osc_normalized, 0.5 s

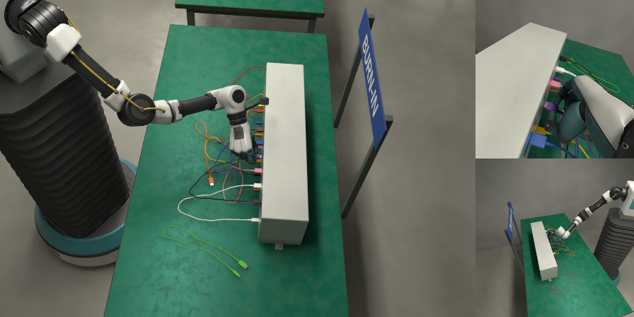R 286 -719 108, 19 -38 -91, -86 -51 4, 5, tips 20 32 107, 18 58 109, 7 45 62, -10 43 56, -22 42 50. Base. Camera -458 -1180 1344, 47 33 -82, 62 -79 3

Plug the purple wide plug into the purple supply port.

[-0.010, -0.014, 0.007, 0.061, 0.030, 0.159, 1.00, 0.001, 0.019, -0.006, 0.003, -0.013, -0.013, 0.000, 0.000, 0.000, 0.000, 0.000, 0.000, 0.000, 0.000, 0.000, 0.000, 0.000, 0.000]
